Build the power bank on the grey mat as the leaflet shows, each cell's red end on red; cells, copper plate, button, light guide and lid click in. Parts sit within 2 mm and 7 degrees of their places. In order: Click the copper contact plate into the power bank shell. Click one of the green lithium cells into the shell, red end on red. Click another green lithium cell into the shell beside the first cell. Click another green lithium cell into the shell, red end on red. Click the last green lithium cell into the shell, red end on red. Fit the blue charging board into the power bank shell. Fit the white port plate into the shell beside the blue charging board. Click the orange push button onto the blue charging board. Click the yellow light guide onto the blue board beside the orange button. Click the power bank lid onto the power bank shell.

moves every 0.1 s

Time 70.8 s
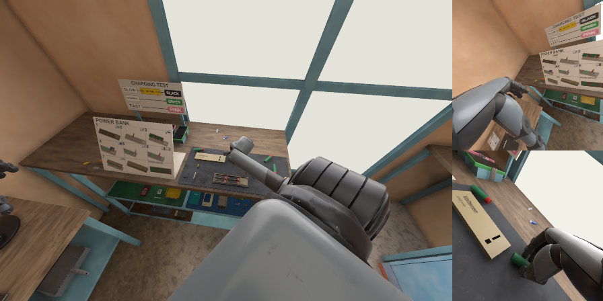C549 R512675391500600500482500598014t517531624i525562625m506562624r487540566e566615292 L383572287500600500569500428096t517513622i529394623m506393625r482393621e382565188 E456549

Rt500499500i499494500m500495500
Rt500501500i500498500m500500501
Rt501508498i500497499m500499499
Rt502515496i500495498m500497498r500500497
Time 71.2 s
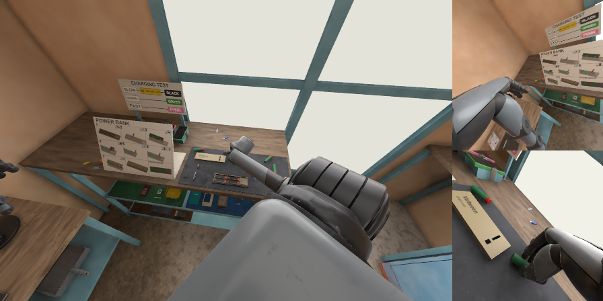C549 R512674391500600500483500598012t517532624i525560625m506561625r487540566e567615292 L383572287500600500569500428096t517513622i529394623m506393625r482393621e383565188 E456549

Rt502518495i499492497m500494497
Rt502516495r500500497
Ri499490497m500492497r500500497
Rr500500497
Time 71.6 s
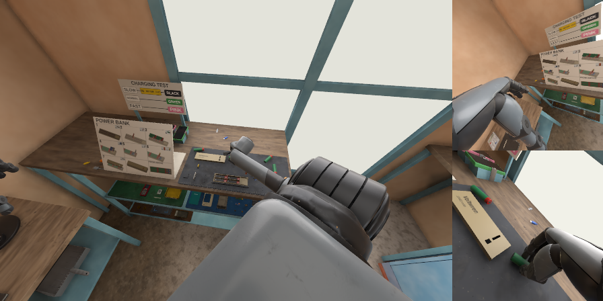C549 R512674391500600500482500598010t517533623i525560625m506560624r487540562e567615292 L383572287500600500569500428096t517513622i529394623m506393625r482393621e382565188 E456549

R500499500r500500497
R500492500
R500482499t502516495m500493497r500501497
R496470493500502500500
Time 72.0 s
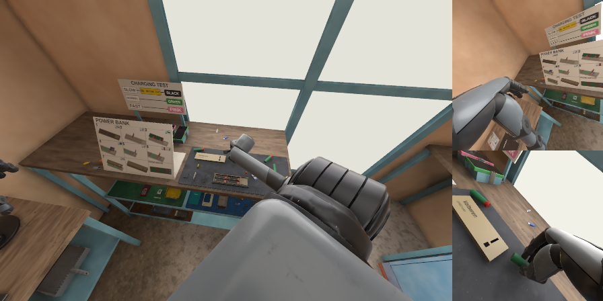C549 R512669390500600500483500599010t517533624i525560625m506560624r487541559e568614292 L383572286500600500569500428096t517513622i529394623m506393625r482393621e382565188 E456549

R490464483500505499500
R481475468500509499500m500494497r500501499e496506485
R474491455500513500500t501511497i499493498m500496499e488511477
R471499450500515500500t500504499m500499500r500501500
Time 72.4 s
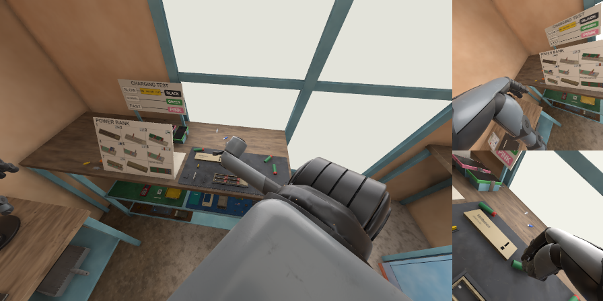C549 R503661375500600501498499600000t517543621i524554624m506554622r487542557e566617285 L383572287500600500569500428096t517513622i529394623m506393625r482393621e382565188 E456549

R471501452500514500500t499493503i500501501m500503503r500499509
R482501470499509499500t500497503i500497501m500499503
R494501490t500499502m500498502
Rt500503501m500495500
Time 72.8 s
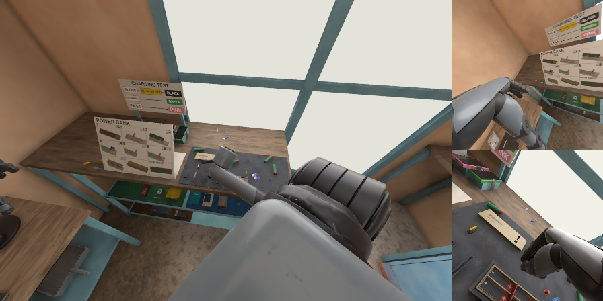C549 R497661365501600500509500600000t517540624i524553625m506553625r487541566e560621278 L383573287500600500569500428096t517513622i529394623m506393625r482393621e383565188 E456549

Rt501507498i500495498m500496498
Rt501511496i499493497m500495497r500500497
Rt501506498i500496499m500497499
Rt501504499i500497499m500499500r500500497 B500500500
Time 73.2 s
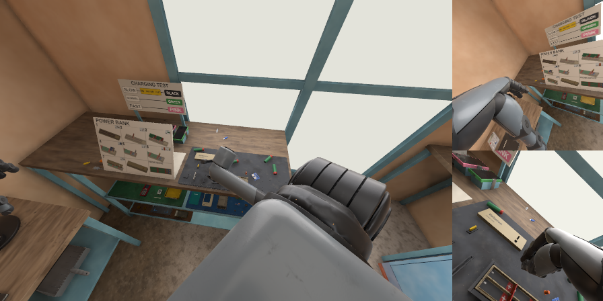C549 R497661365501600500509500600000t516542623i524552625m506551624r487541563e560621278 L383573287500600500569500428096t517513622i529394623m506393625r482393621e383565188 E456549

Rr500500497
Rt501503499i500497499r500500498
Rr500501500
Rr500500501
Rt500504499
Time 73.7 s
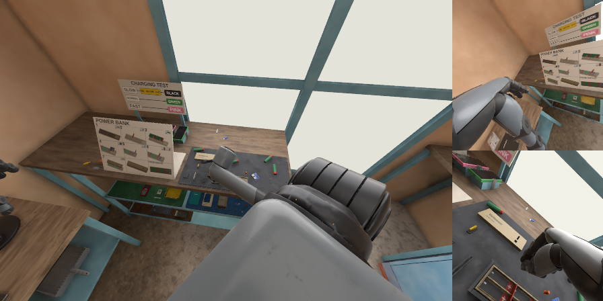C549 R497661365501600500509500600000t517541624i524552625m506551624r487541562e560621278 L383573286500600500569500428096t517513622i529394623m506393625r482393621e382565188 E456549

hold
hold
Rt501504499
Ri500498499r500500501
hold
hold
hold
Ri500497499
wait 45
Rt500503499i500498499
hold
hold
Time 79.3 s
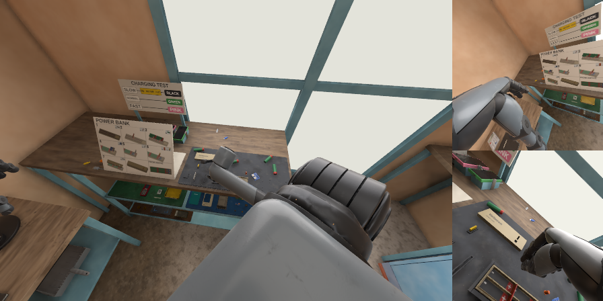C549 R497661365501600500509500600000t517542624i524553625m506551624r487541563e560621278 L383573287500600500569500428096t517513622i529394623m506393625r482393621e383565188 E456549

Rt501504499i500497499
Rr500500499
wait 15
Rt500503499
hold
hold
Rt501504499
hold
hold
hold
hold
Rt500503499r500500501
hold
hold
hold
hold
Rt501504499
hold
hold
hold
hold
hold
Rt500503499
hold
hold
hold
Rt501503499
Rt501504499
hold
Rr500500499
hold
hold
Rt500503499
Rr500500501
hold
Rt501503499
hold
Rt501504499
Rr500500499
hold
hold
Rt500503499
hold
Rr500500501
hold
hold
hold
Rt501504499r500500499
hold
hold
hold
hold
Rt501503499r500500501
hold
hold
hold
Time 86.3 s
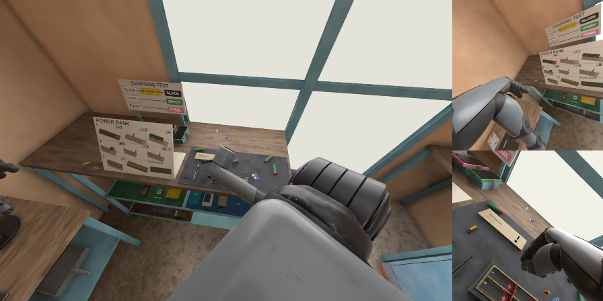C549 R497661365501600500509500600000t517541624i524553625m506551624r487541563e560621278 L383573287500600500569500428096t517513622i529394623m506393625r482393621e383565188 E456549

hold
Rr500500499
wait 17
Ri500498499
hold
hold
hold
hold
Rr500500499
R501500501
R506500507500496500500t500498499i500502500m500504500r500500501
R513501514500491500500t500489500i501511501m500512501r500500503
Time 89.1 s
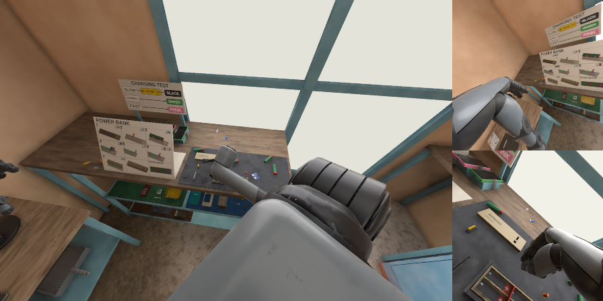C549 R499661367501600500504500600000t517541623i524554625m506553624r487541562e561620279 L383573287500600500569500428096t517513622i529394623m506393625r482393621e383565188 E456549

R522502524500486501500t500483500i501516500m500517501r500499505
R529503531500482501500m500514500
R529505531500482501500r500500502
R524507527500485501500
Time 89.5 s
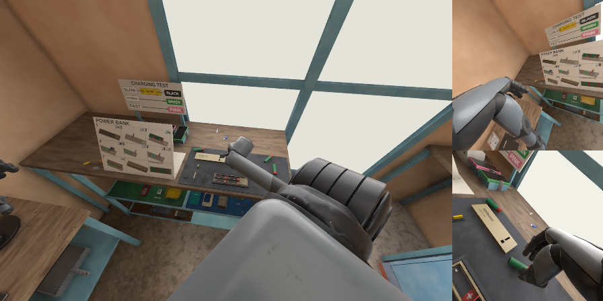C549 R510663379501600499480501598027t517525623i526569625m506569624r487540567e571614285 L383572286500600500569500428096t517513622i529394623m506393625r482393621e382565188 E456549

R515509517501490501500
R507511507501495500500
R503508502
hold
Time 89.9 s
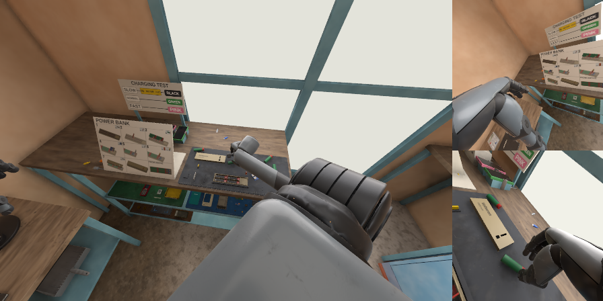C549 R513667383500600500473500596028t516524623i526569625m506569624r487540567e574612287 L383573287500600500569500428096t517513622i529394623m506393625r482393621e383565188 E456549

hold
hold
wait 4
R499500499
hold
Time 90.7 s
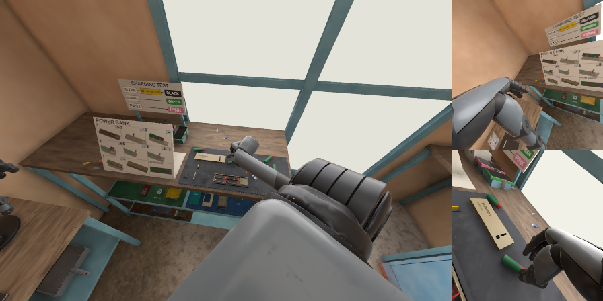C549 R513667382500600500473500596028t516524623i526569625m506569624r487540567e574612287 L383573287500600500569500428096t517513622i529394623m506393625r482393621e382565188 E456549

R499500500
hold
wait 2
R495508499500501501500
R491516498e492505501
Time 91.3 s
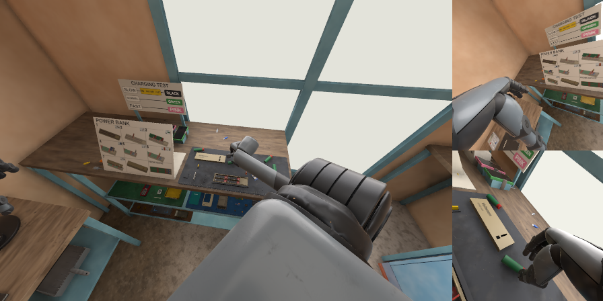C549 R512668382500600500474500596028t516524623i526569625m506569624r487540567e573613287 L383572287500600500569500428096t517513622i529394623m506393625r482393621e382565188 E456549

R492518498500501500500e492504501
R495516499
R499510499
hold
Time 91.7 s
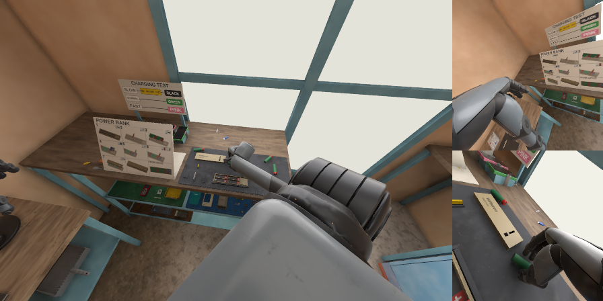C549 R510675382500600500474500597028t517524623i526569625m506569624r487540567e571614287 L383573287500600500569500428096t517513622i529394623m506393625r482393621e383565188 E456549

R500500500
hold
Rt500504500i500497500m500498500
Rt500506500i500495500m500495500
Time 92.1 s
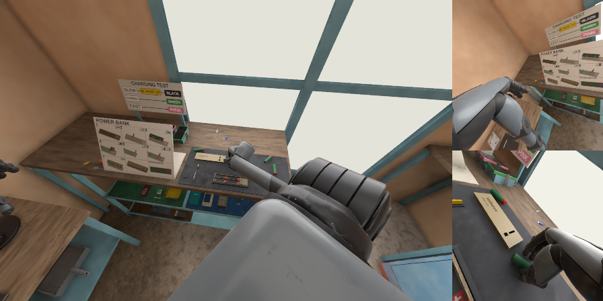C549 R509675382500600500474500597027t517525623i525569625m506569624r487540567e570614287 L383573287500600500569500428096t517513622i529394623m506393625r482393621e382565188 E456549

hold
Rt500504500i500495500m500495500
Rt500504500i500495500m500495500
Rt500499500i500495500m500495500
